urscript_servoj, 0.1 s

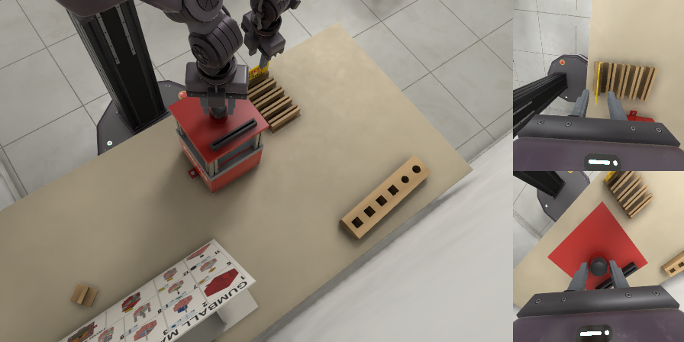R joints 138 1 -133 106 -38 36 -126, 434 3 1064, 0 0 -100, 65 76 0, 40. L joints 106 55 -126 131 -68 -3 -112, 319 218 932, -8 0 -100, 100 -5 -8, 34. Torso joints 789. Base. Camera 767 -237 1783, -23 27 -93, 64 77 7
servoj([2.4091, 0.0088, -2.3236, 1.8452, -0.6614, 0.6317, -2.1954]) # right
rq_move(163) # right
servoj([1.8582, 0.9678, -2.2035, 2.2826, -1.1910, -0.0558, -1.9541]) # left
rq_move(175) # left
set_torso([0.789])
set_base([0.000, 0.000, 0.0000])

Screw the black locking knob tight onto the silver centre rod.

servoj([2.4161, -0.0019, -2.3353, 1.8437, -0.6418, 0.6364, -2.2752]) # right
rq_move(255) # right
set_base([0.000, 0.000, 0.0001])
